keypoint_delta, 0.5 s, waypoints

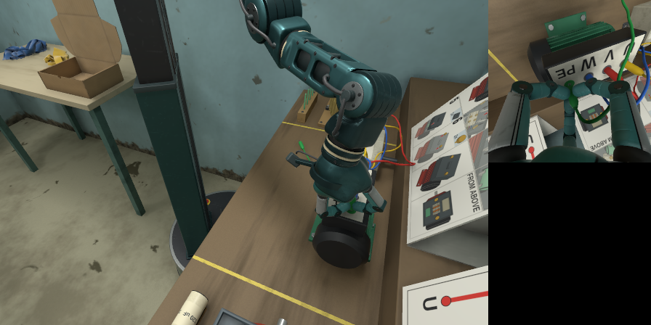R 189 427 355, 38 92 13, 85 -40 34, 8, tips 0 -9 132, 12 7 135, -12 7 135. Base. Camera 1355, -3 65 76, 100 5 0

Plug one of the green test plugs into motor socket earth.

R501502502506497504493503498t500506496i485492489m515492489
